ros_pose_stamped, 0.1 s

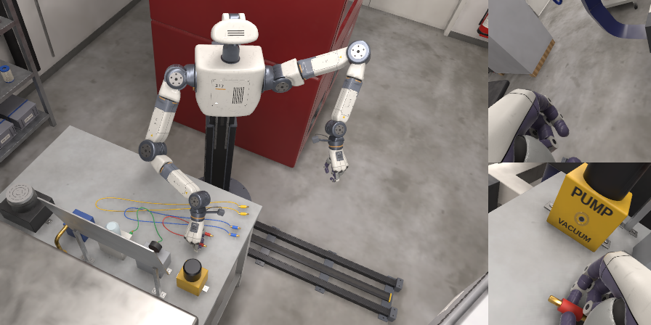R 615 -133 8, 8 17 -98, 91 -41 0, 0, tips 18 35 105, 19 56 108, 6 44 67, -10 40 60, -21 40 55. L 417 435 232, 3 -9 -100, -96 -27 0, 14, tips 18 -27 107, 17 -68 108, 7 -44 75, -10 -40 66, -22 -39 60. Base. Camera 1475 -183 1681, -61 13 -78, 9 99 9
right_pose: {position: {x: 0.6146, y: -0.1328, z: 0.0075}, orientation: {x: -0.836, y: -0.542, z: -0.077, w: 0.049}}
right_gripper: {position: 0.0000}
right_thumb: {thumb_x: 0.0180, thumb_y: 0.0349, thumb_z: 0.1053}
right_index: {index_x: 0.0186, index_y: 0.0563, index_z: 0.1076}
right_middle: {middle_x: 0.0063, middle_y: 0.0436, middle_z: 0.0672}
right_ring: {ring_x: -0.0097, ring_y: 0.0400, ring_z: 0.0597}
right_little: {little_x: -0.0212, little_y: 0.0399, little_z: 0.0545}
left_pose: {position: {x: 0.4173, y: 0.4347, z: 0.2316}, orientation: {x: 0.795, y: -0.605, z: 0.037, w: 0.027}}
left_gripper: {position: 0.0140}
left_thumb: {thumb_x: 0.0176, thumb_y: -0.0267, thumb_z: 0.1067}
left_index: {index_x: 0.0171, index_y: -0.0676, index_z: 0.1081}
left_middle: {middle_x: 0.0066, middle_y: -0.0439, middle_z: 0.0745}
left_ring: {ring_x: -0.0101, ring_y: -0.0400, ring_z: 0.0658}
left_little: {little_x: -0.0216, little_y: -0.0388, little_z: 0.0597}
base: {forward: 0.0000, left: 0.0000, turn_left: 0.000}

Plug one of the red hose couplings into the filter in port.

right_pose: {position: {x: 0.5928, y: -0.1675, z: 0.0355}, orientation: {x: -0.871, y: -0.481, z: -0.079, w: 0.053}}
right_gripper: {position: 0.0003}
right_thumb: {thumb_x: 0.0216, thumb_y: 0.0578, thumb_z: 0.0902}
right_index: {index_x: 0.0247, index_y: 0.0318, index_z: 0.0891}
right_middle: {middle_x: 0.0063, middle_y: 0.0436, middle_z: 0.0642}
right_ring: {ring_x: -0.0097, ring_y: 0.0410, ring_z: 0.0567}
right_little: {little_x: -0.0212, little_y: 0.0409, little_z: 0.0525}
left_pose: {position: {x: 0.4169, y: 0.4345, z: 0.2317}, orientation: {x: 0.795, y: -0.605, z: 0.037, w: 0.027}}
left_gripper: {position: 0.0136}
left_thumb: {thumb_x: 0.0177, thumb_y: -0.0268, thumb_z: 0.1067}
left_index: {index_x: 0.0171, index_y: -0.0683, index_z: 0.1080}
left_middle: {middle_x: 0.0066, middle_y: -0.0440, middle_z: 0.0746}
left_ring: {ring_x: -0.0101, ring_y: -0.0401, ring_z: 0.0651}
left_little: {little_x: -0.0211, little_y: -0.0393, little_z: 0.0593}
